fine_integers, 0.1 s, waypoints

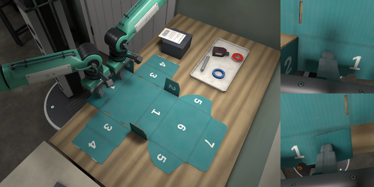R 434 -60 812, 1 1 -100, 21 -98 -1, 0. L 408 69 795, 0 -1 -100, 21 -98 1, 0. Base. Camera 923 -278 1502, -44 40 -81, 68 74 -1
43393,-5967,81179,-31152,-3327,-220,0,40768,6921,79479,31147,3353,-14,0,0,0,0

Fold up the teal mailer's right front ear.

43345,-4837,82179,-31152,-3438,-236,0,40770,6910,78890,31176,3319,-110,44,-12,9,-3
